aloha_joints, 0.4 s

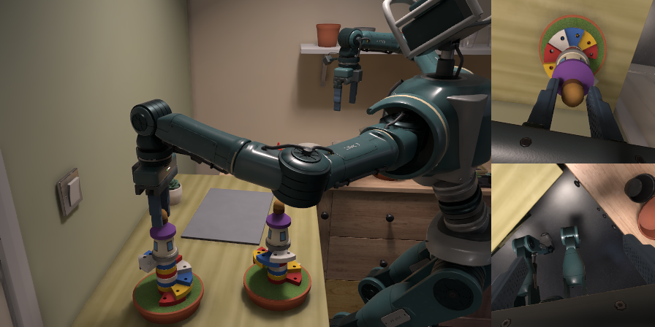R joints 123 54 -98 119 -64 97 -115, 361 -208 298, 0 0 -100, 0 -100 0, 110. L joints 96 82 -82 75 -93 103 -161, 403 588 222, 0 0 -100, -44 90 0, 33. Torso joints 326. Base. Camera -192 1098 649, 55 -74 -38, -81 -59 -1
[1.667, 1.424, -1.438, 1.309, -1.619, 1.796, -2.803, 0.30, 2.144, 0.944, -1.716, 2.070, -1.123, 1.694, -2.012, 1.00, 0.326, 0.000, 0.000, 0.000]

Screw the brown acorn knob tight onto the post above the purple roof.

[1.650, 1.428, -1.417, 1.311, -1.619, 1.795, -2.275, 0.34, 2.141, 0.946, -1.718, 2.075, -1.128, 1.689, -2.011, 1.00, 0.328, 0.000, 0.000, 0.000]
